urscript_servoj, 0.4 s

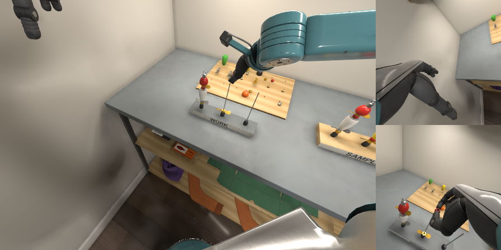R joints 127 64 -115 130 53 -83 125, 510 -296 1040, 33 21 -92, 65 -76 6, 3, tips 18 33 107, 19 57 108, 7 45 63. L joints 118 19 -63 93 70 -115 58, 500 92 1245, 3 14 -99, -100 6 -2, 96, tips 15 12 123, 21 -106 124, 4 -106 125. Torso joints 276. Base. Head -19 50. Camera 152 -25 1326, 60 -21 -77, -33 -95 0
servoj([2.2099, 1.1206, -2.0024, 2.2758, 0.9327, -1.4467, 2.1841]) # right
rq_move(248) # right
set_thumb([0.018, 0.033, 0.107]) # right
set_index([0.019, 0.057, 0.108]) # right
set_middle([0.007, 0.045, 0.063]) # right
servoj([2.0681, 0.3394, -1.0988, 1.6318, 1.2253, -1.9992, 1.0179]) # left
rq_move(0) # left
set_thumb([0.015, 0.012, 0.123]) # left
set_index([0.021, -0.106, 0.124]) # left
set_middle([0.004, -0.106, 0.125]) # left
set_torso([0.276])
set_base([0.000, 0.000, 0.0000])
set_head([-0.3329, 0.8801])

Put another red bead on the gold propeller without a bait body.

servoj([2.1878, 1.1369, -2.0023, 2.3160, 0.9169, -1.4643, 2.2102]) # right
rq_move(254) # right
set_thumb([0.017, 0.034, 0.106]) # right
set_index([0.019, 0.053, 0.106]) # right
servoj([2.0686, 0.3394, -1.0983, 1.6327, 1.2254, -1.9996, 1.0183]) # left
set_head([-0.3302, 0.8801])
